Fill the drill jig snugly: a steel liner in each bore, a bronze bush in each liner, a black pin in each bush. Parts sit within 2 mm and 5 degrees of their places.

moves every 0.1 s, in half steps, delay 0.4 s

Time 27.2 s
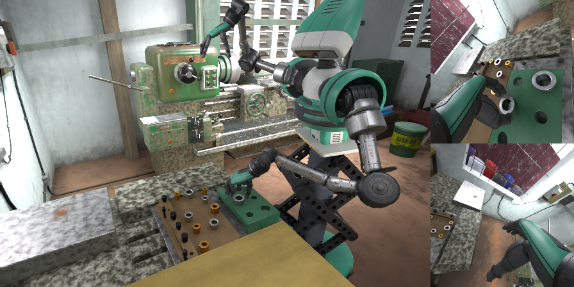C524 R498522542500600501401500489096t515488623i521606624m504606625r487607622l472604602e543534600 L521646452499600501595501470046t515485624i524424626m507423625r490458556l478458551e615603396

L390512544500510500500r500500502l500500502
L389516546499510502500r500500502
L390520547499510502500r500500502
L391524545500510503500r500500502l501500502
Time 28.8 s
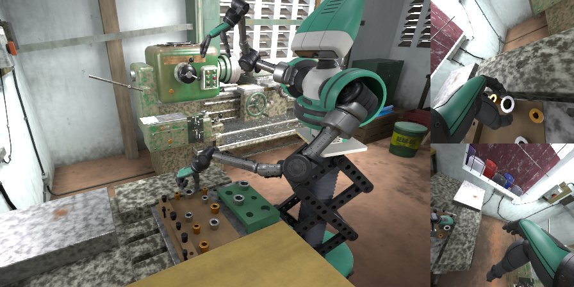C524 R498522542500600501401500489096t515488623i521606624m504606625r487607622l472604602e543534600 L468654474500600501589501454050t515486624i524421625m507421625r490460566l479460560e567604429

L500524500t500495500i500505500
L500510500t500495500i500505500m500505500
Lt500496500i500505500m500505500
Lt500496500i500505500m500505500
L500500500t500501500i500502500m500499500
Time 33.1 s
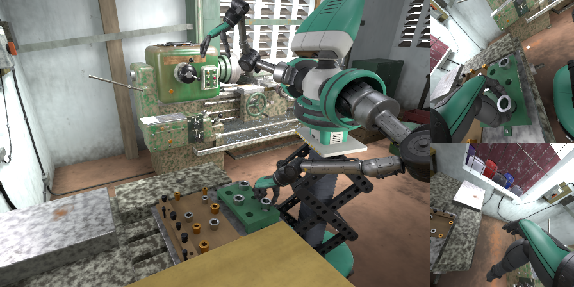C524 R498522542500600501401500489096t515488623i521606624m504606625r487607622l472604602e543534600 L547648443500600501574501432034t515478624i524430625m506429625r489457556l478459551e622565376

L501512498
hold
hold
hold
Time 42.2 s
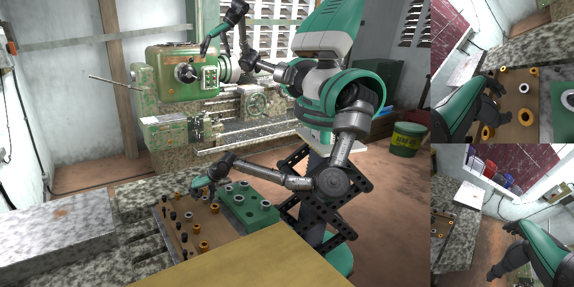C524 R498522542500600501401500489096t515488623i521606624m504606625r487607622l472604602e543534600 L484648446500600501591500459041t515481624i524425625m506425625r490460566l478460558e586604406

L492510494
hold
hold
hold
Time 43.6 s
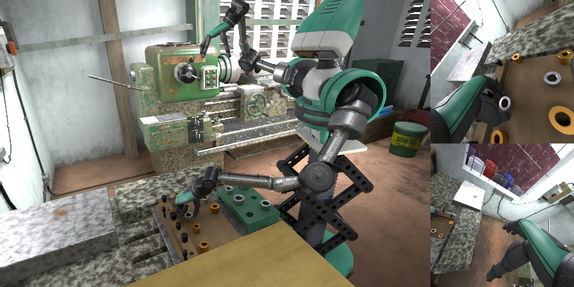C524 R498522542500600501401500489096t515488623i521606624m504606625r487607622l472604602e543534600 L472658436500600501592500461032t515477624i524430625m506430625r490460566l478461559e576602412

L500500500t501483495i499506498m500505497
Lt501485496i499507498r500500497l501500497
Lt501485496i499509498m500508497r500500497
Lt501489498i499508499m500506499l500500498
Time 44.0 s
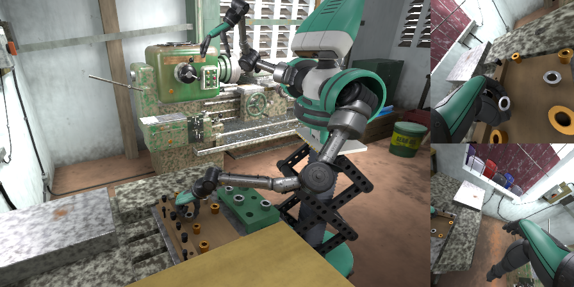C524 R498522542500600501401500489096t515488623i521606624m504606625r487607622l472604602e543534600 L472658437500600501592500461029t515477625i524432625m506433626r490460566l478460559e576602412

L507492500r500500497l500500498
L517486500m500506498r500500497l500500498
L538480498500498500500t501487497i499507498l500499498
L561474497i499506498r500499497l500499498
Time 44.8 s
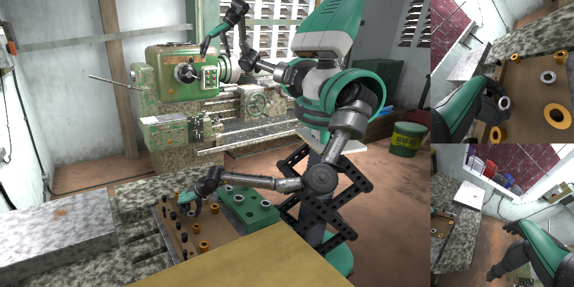C524 R498522542500600501401500489096t515488623i521606624m504606625r487607622l472604602e543534600 L475656436500600501592500462027t515475624i524433626m506433625r491460559l479460554e580603409

L601474496501496498500i499509498m499508497r499498499
L603478497501496498500
L601486496501496498500
L601492496501496498500
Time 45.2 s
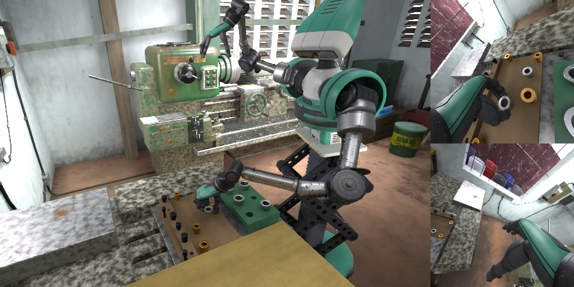C524 R498522542500600501401500489096t515488623i521606624m504606625r487607622l472604602e543534600 L493650436500600501593501464027t515475624i524433625m506433625r490459557l478459552e596602399

L591498496501496498500
L577502499
L550506499
L527506500
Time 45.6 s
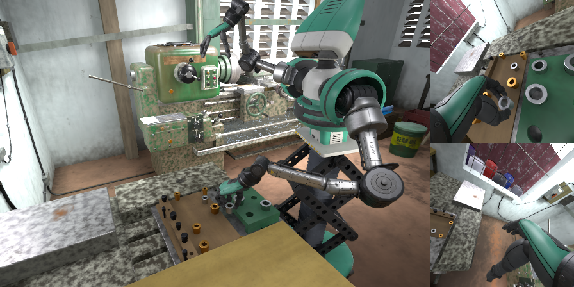C524 R498522542500600501401500489096t515488623i521606624m504606625r487607622l472604602e543534600 L514646435499600501595501467026t515474624i524432626m506433625r490457556l478458551e613595390

L510504500
hold
hold
L500500500
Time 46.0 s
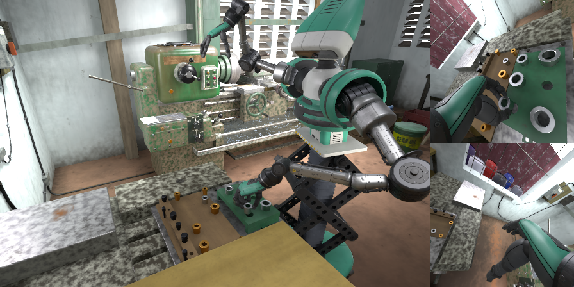C524 R498522542500600501401500489096t515488623i521606624m504606625r487607622l472604602e543534600 L529647434500600501595501469026t515474624i524432626m506433625r490457556l478458551e625585384

hold
L500500500
hold
hold
L501502498
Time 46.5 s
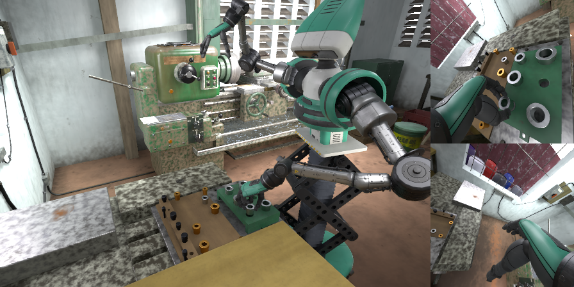C524 R498522542500600501401500489096t515488623i521606624m504606625r487607622l472604602e543534600 L530647434500600501595501469026t515474624i524432626m506433625r490457556l478458551e626585384

L501506498
L501508498
L500510500
L500514500
L500516500
L501514498
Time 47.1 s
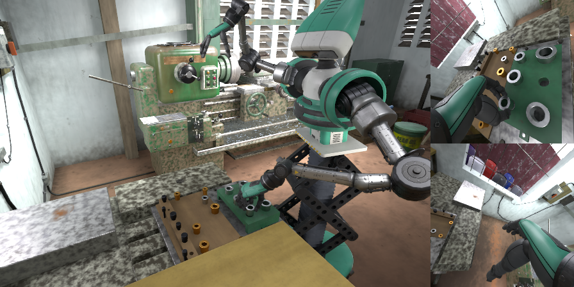C524 R498522542500600501401500489096t515488623i521606624m504606625r487607622l472604602e543534600 L530648434500600501595500469026t515474624i524432626m506433625r490457556l478458551e626585384

hold
hold
hold
L501502498t501492498i499506499m500504499
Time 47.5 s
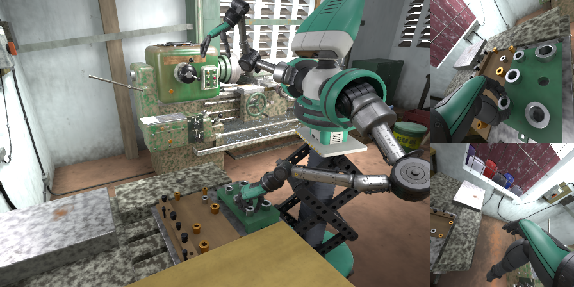C524 R498522542500600501401500489096t515488623i521606624m504606625r487607622l472604602e543534600 L530650434499600502595501469026t515474624i524432626m506433625r490457556l478458551e626586385

L500498500t499500500i500501500m500501500
L500496500t500501500i500499500m500499500
L500494500t500501500i500498500m500498500
L500488500t500501500i500498500m500498500
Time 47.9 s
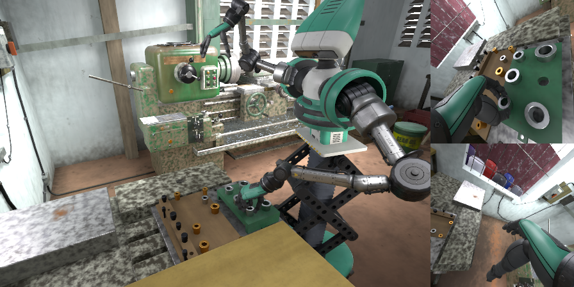C524 R498522542500600501401500489096t515488623i521606624m504606625r487607622l472604602e543534600 L530650434499600502595501469026t515473624i524432626m506433625r490457556l478458551e626586385

L499480502t500502500i500498500m500497500
L491476506t500503500i500497500m500497500
L478476514500502500500r500501502l500501501
L456480527500504500500i500498499m500498500r500502506l500501503
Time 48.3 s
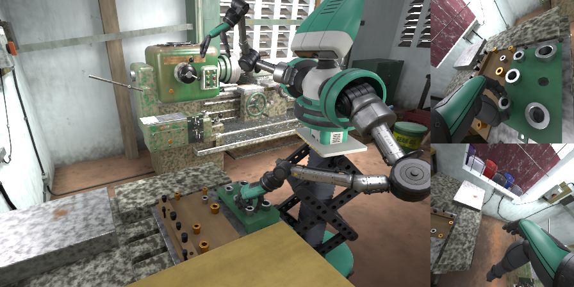C524 R498522542500600501401500489096t515488623i521606624m504606625r487607622l472604602e543534600 L530650434500600501595500469030t515476624i524430626m506431625r490457556l478458551e626586385

L436486541500506500500t501501500i500500499r500501505l500501504
L421492552500508500500r500501503l501503504
L415498557499510502500m501500500r500500502l501501505
L414504559499510502500t500501500r500500502l501501504
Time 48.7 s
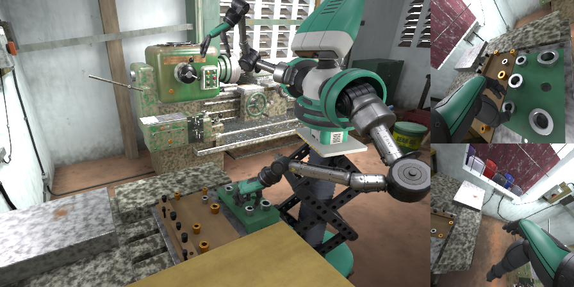C524 R498522542500600501401500489096t515488623i521606624m504606625r487607622l472604602e543534600 L527645436500600501595500468036t514478624i524427626m506428625r490458557l478459552e624587385

L414512559499510502500r500500502
L413522556499510502500r500500502l500500502
L414528554499508502500r500500502
L422530550502508501500r500500502
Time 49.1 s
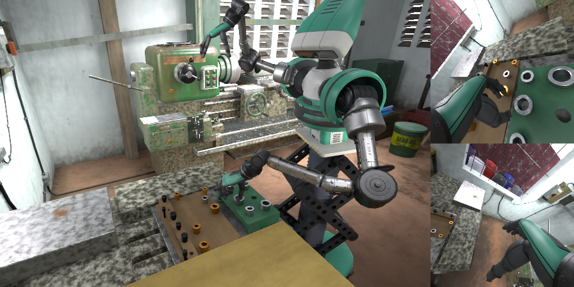C524 R498522542500600501401500489096t515488623i521606624m504606625r487607622l472604602e543534600 L511644447500600501593500463037t515479624i524427625m506427625r490459562l479461557e610599393

L435530542502506501500
L459526527500504503500r500501501
L478522514
L492516504
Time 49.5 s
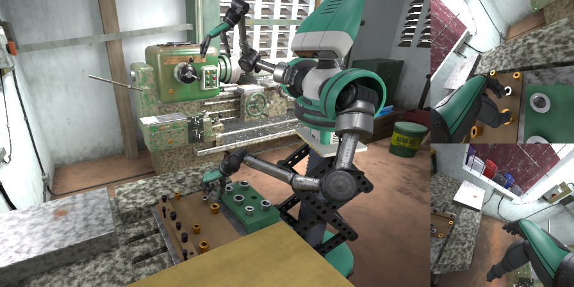C524 R498522542500600501401500489096t515488623i521606624m504606625r487607622l472604602e543534600 L494648458501600500590500457037t515479624i524427625m507427625r490459565l478461560e592606405

hold
L501502498500500500500
hold
L501500498
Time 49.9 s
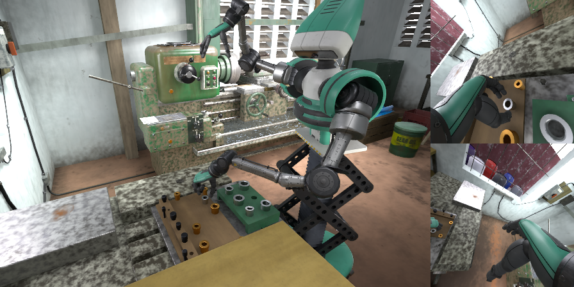C524 R498522542500600501401500489096t515488623i521606624m504606625r487607622l472604602e543534600 L486653464500600501589500454037t515479624i524427625m507427625r490460566l478461560e583608413

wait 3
L500514500t500498500i500502500m500503500
L500524500t500496500i500504500m500505500
L500524500t500496500i500504500m500505500
L500510500t500496500i500504500m500505500
L500504500t500497500i500504500m500505500
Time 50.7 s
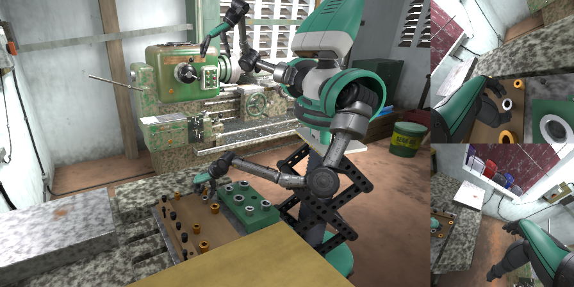C524 R498522542500600501401500489096t515488623i521606624m504606625r487607622l472604602e543534600 L486654463500600501589500454037t515479624i524427625m507427625r490460566l478461560e583608414

Lt500497500i500504500m500505500
Lt500501500i500504500m499500500
Li500505500m500499500
Lt500496499i499501500m500503499
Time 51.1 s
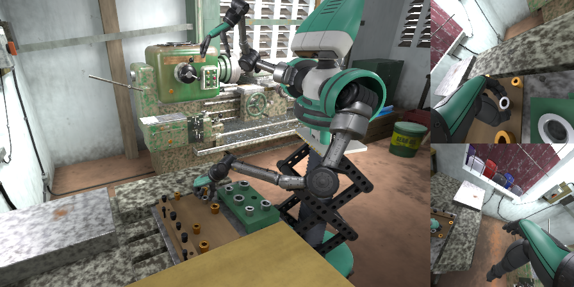C524 R498522542500600501401500489096t515488623i521606624m504606625r487607622l472604602e543534600 L486658463500600501589500454028t515475624i524431625m507433625r490460566l478461560e584609414

Lt501488498i499503499m500506498r500500498l501500498
Li499502499r500500497
L500498500t501488497i499504498m500505498r500500497l501500497
L500486500i499505498m500506498r500500497
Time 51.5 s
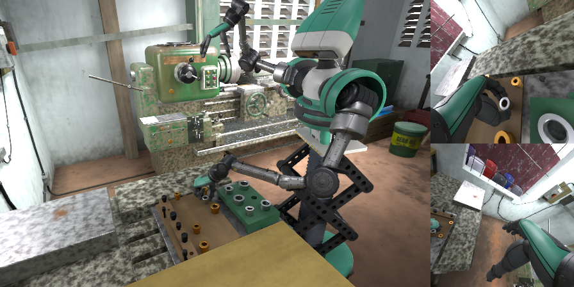C524 R498522542500600501401500489096t515488623i521606624m504606625r487607622l472604602e543534600 L486658463500600501589500454026t515476624i524435626m506434626r490460566l478461560e584609415

L503472500t500488497r500500497l501500497
L507458500i499506499r500500497
L518450498501502498500m499507498r500500497l500500498
L541446498501504498500t501486496i499507498m499508497r500499497l500500498
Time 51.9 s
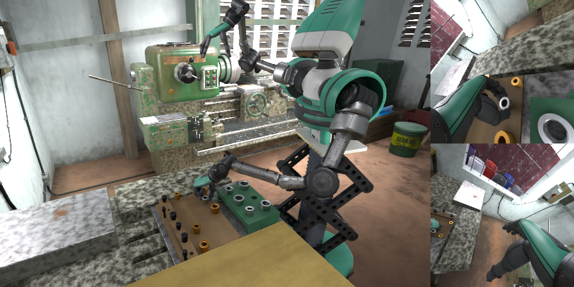C524 R498522542500600501401500489096t515488623i521606624m504606625r487607622l472604602e543534600 L486658463500600501589500454023t516474624i524435625m506436625r490460563l479461558e584609415

L567446496500506500500t501485496i499508498l500500498
L590450495500508500500t501484496m500508497r500499498l500499498
L601454493501510498500r500499498
L610468495501512498500l500499499
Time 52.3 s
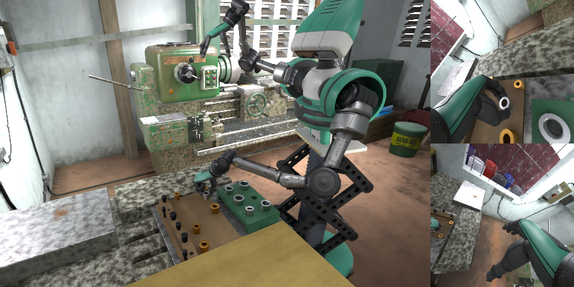C524 R498522542500600501401500489096t515488623i521606624m504606625r487607622l472604602e543534600 L488651463500600501589500454023t515473624i523435625m506436625r490460560l479461555e584607412

L610480495501512498500
L610496495500512497500r500499499l500499499
L607508495500512497500
L598522497501510498500
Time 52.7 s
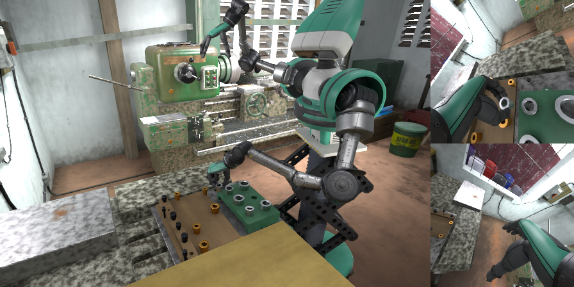C524 R498522542500600501401500489096t515488623i521606624m504606625r487607622l472604602e543534600 L503641462499600501586501449022t515473624i524435625m506436625r490459557l479460552e594605403

L583532498501508498500
L556536498501506498500
L531534498
L511522498
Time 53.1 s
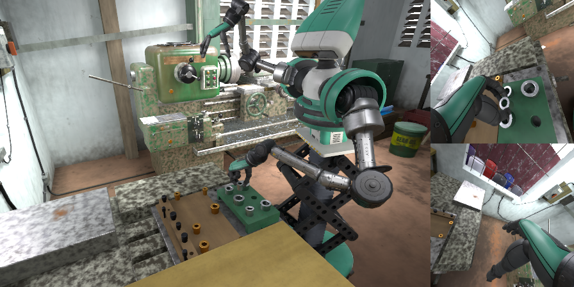C524 R498522542500600500401500489096t515488623i521606624m504606625r487607622l472604602e543534600 L525639461500600501582501442022t515473624i524435625m506436625r490458556l478459551e610599393

L504510501
hold
L500500500
hold
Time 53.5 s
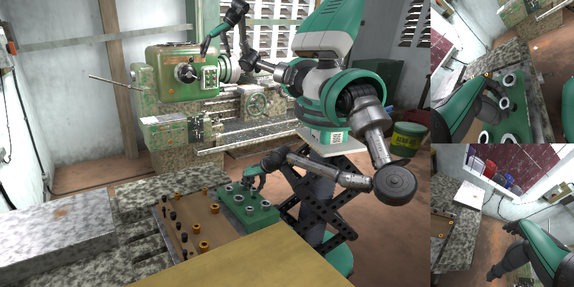C524 R498522542500600501401500489096t515488623i521606624m504606625r487607622l472604602e543534600 L537646460500600501579501439022t515473624i524435625m506436625r490458556l478459551e619593388

hold
hold
L499502502
L497504500t500484496r499499500l500499500
L498508499
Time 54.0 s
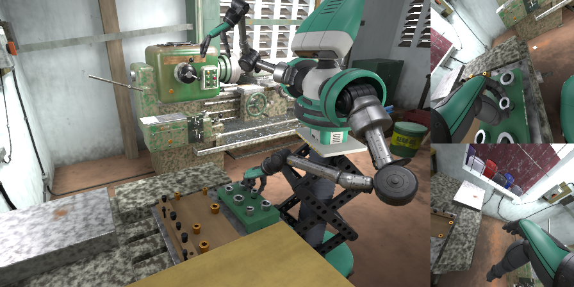C524 R498522542500600501401500489096t515488623i521606624m504606625r487607622l472604602e543534600 L538647460500600501579501439022t515473624i524435625m506436625r490458556l478459551e620593388

L498510499
L500514500
L500516500
hold
hold
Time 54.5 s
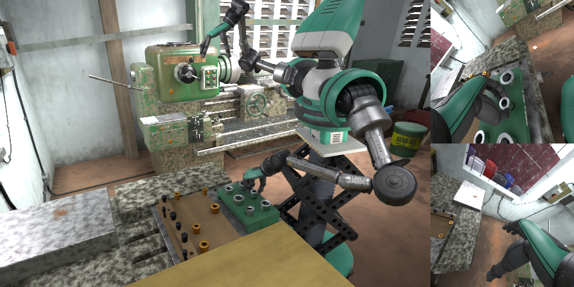C524 R498522542500600501401500489096t515488623i521606624m504606625r487607622l472604602e543534600 L537649460500600501579501439022t515473624i524435625m506436625r490457556l478458551e619594389

hold
L500502500t500492498i500504499m500504498
L500498500t500499500i500500501m500501500
L500496500t500501500i500499500m500499500
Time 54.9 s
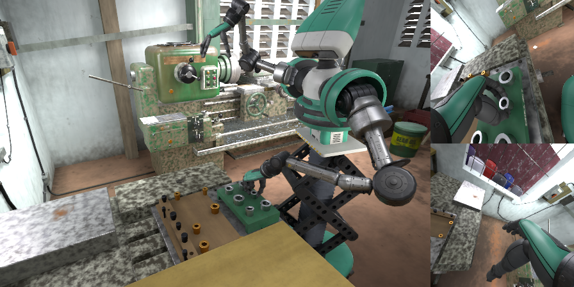C524 R498522542500600501401500489096t515488623i521606624m504606625r487607622l472604602e543534600 L537650461500600501579501439022t514473624i524435625m506436625r490457556l478458551e620594389

L500492500t500501500i500498500m500498500
L500478500t500502500i500498500m500498500
L500464500t500502500i500497500m500497500
L500470500t500503500i500496500m500496500
L500486500t500502500m500496500r500502504l500500503
Lt501501500r500501504l501502505
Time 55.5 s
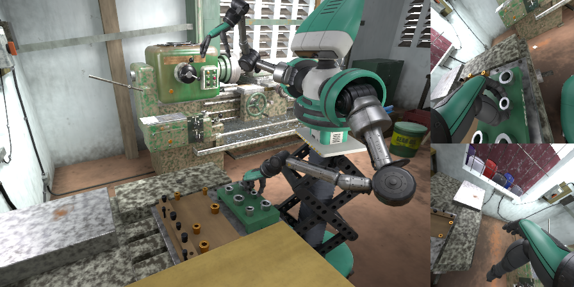C524 R498522542500600501401500489096t515488623i521606624m504606625r487607622l472604602e543534600 L537650461500600501579500439026t514475624i524434626m506435625r490457556l478458551e619594389

Lt501500500r500502507l501503506
Ll501502503
Lr500501505l500500502
Lr500500502l500500502
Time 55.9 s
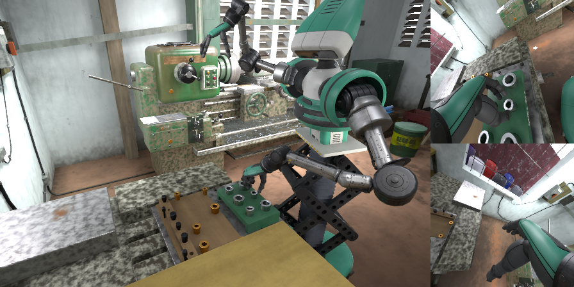C524 R498522542500600501401500489096t515488623i521606624m504606625r487607622l472604602e543534600 L537645461500600501579501439032t514478624i524430626m506430625r490458557l478458552e619593388

Lr500500502
hold
hold
hold
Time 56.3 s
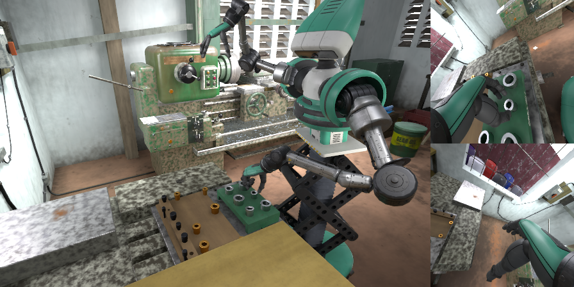C524 R498522542500600501401500489096t515488623i521606624m504606625r487607622l472604602e543534600 L537645461500600501579501439033t515478624i524429626m506429626r490460564l478460557e619593388

Lt517518499i497508500m498509501r500502505l501502495
Lt516525501i497517495m498517493r500502506
Lt515524500i498517495m499517493r500502506
Lt515519496i499517493m500516491r500502505
Lt517513494i499516492m501514490r500502505
Lt518508493i499515491m501514489r500502505
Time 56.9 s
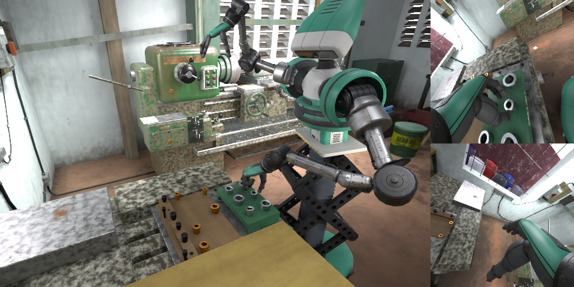C524 R498522542500600501401500489096t515488623i521606624m504606625r487607622l472604602e543534600 L537645461500600501579501439035t519481625i523431626m506431626r490461567l478461558e619593388

Lt517503494i499510493m501511490r500501505
Lt516500494i499505494m500507491r501501505
Lt514499494i500503495m500504492r501501505
Lt516498493i500502496m500502494r500501505
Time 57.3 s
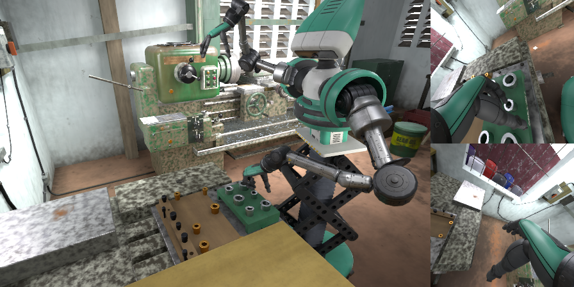C524 R498522542500600501401500489096t515488623i521606624m504606625r487607622l472604602e543534600 L537645461500600501579501439041t541510622i521454618m504454615r490464575l479463554e619593388

Lt514498493i500502495m500501494r500501505
Lt513498493i500502495r500501505
Lt515497490i500502495m500500497r500501505
L504506501t516496489i500502495r500500505
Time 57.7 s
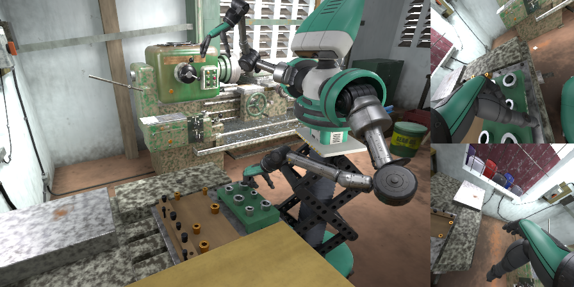C524 R498522542500600501401500489096t515488623i521606624m504606625r487607622l472604602e543534600 L537645461500600501579501439032t562512614i520464609m505465602r491466581l479463554e619593388

L508514503t515495488i500501495r500500505
L512522504t515494487r500500505
L515524506499500502500t514494486r500500505
L517526504t512495487
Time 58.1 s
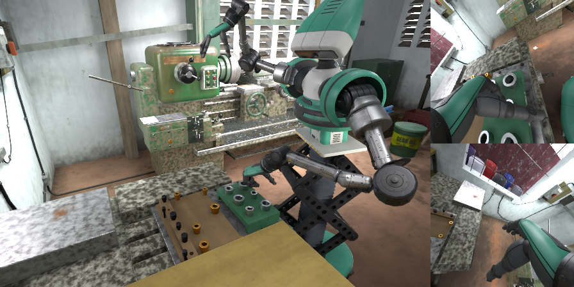C524 R498522542500600501401500489096t515488623i521606624m504606625r487607622l472604602e543534600 L537645461500600501579501439028t581510604i520467602m505466596r491467588l479463554e619593388

L512524504t511494485
L506524502t511492483
L503526502t510492482
L502528501t508492484
